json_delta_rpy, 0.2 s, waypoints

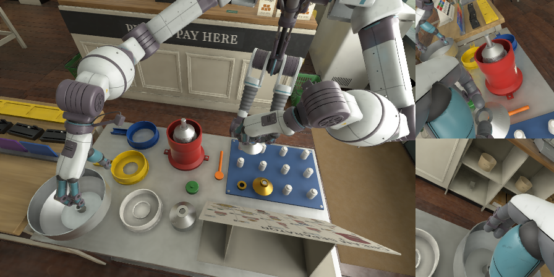R 875 -382 157, 0 0 -100, 100 3 0, 107, tips 21 -6 153, 30 121 154, 6 121 155. L 574 21 202, -16 -5 -99, -33 94 0, 12, tips 24 -35 133, 26 -79 135, 9 -56 78. Camera 1017 26 712, -60 -22 -77, -37 93 3

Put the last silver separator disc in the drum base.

{"right": {"position": {"x": 0.0, "y": -0.2, "z": 0.3}, "rotation": {"roll": 0.1, "pitch": 0.0, "yaw": 0.0}, "thumb": {"thumb_x": 0.1, "thumb_y": 0.1, "thumb_z": 0.0}, "index": {"index_x": -0.1, "index_y": 0.0, "index_z": 0.0}, "middle": {"middle_x": 0.1, "middle_y": 0.2, "middle_z": 0.0}}, "left": {"position": {"x": 1.6, "y": -50.4, "z": 22.0}, "grip": 0.00, "thumb": {"thumb_x": 1.0, "thumb_y": -5.9, "thumb_z": -2.2}, "index": {"index_x": 0.9, "index_y": 5.5, "index_z": -2.2}, "middle": {"middle_x": 0.0, "middle_y": 0.0, "middle_z": -0.1}}}
